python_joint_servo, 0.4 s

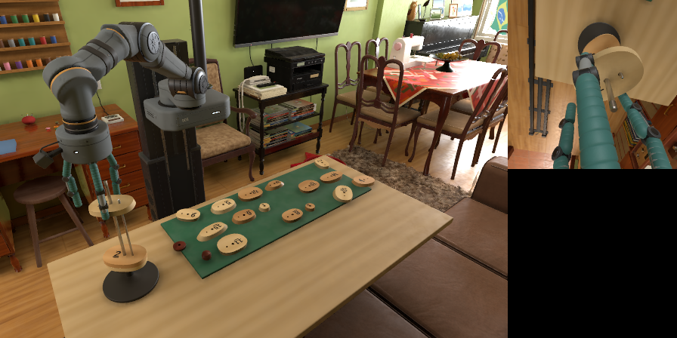R joints 9 44 49 59 -31 88 136, 476 -407 1070, -9 -2 -100, 54 84 -7, 87. Torso joints 864. Base. Camera 1218 -492 1526, -70 52 -49, 59 80 -1
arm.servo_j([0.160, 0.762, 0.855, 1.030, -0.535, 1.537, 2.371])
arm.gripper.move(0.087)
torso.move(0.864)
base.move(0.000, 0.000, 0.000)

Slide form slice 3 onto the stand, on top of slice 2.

arm.servo_j([0.357, 0.677, 0.923, 0.958, -0.341, 1.689, 2.137])
arm.gripper.move(0.079)
